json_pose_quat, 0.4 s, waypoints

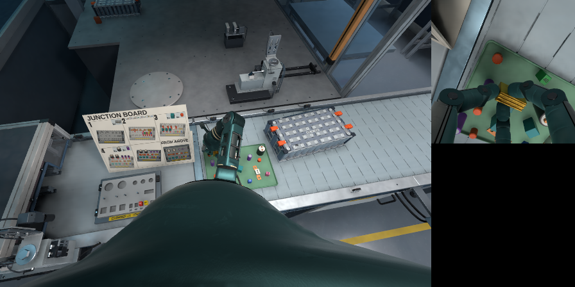R 484 -31 78, 0 0 -100, 5 -100 0, 15, tips 0 -15 151, 14 8 152, -15 8 152. Base. Camera 97 -6 843, 50 -4 -87, -8 -100 0
{"arm": {"position": [0.484, -0.031, 0.078], "rotation": [0.002, -1.000, -0.024, -0.002], "gripper": 0.015, "thumb": [0.000, -0.015, 0.151], "index": [0.014, 0.008, 0.152], "middle": [-0.015, 0.008, 0.152]}, "base": [0.000, 0.000, 0.000]}

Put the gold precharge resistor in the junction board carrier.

{"arm": {"position": [0.437, 0.067, 0.084], "rotation": [-0.002, -1.000, -0.029, 0.000], "gripper": 0.001, "thumb": [0.000, -0.009, 0.150], "index": [0.005, 0.004, 0.148], "middle": [-0.005, 0.003, 0.147]}}
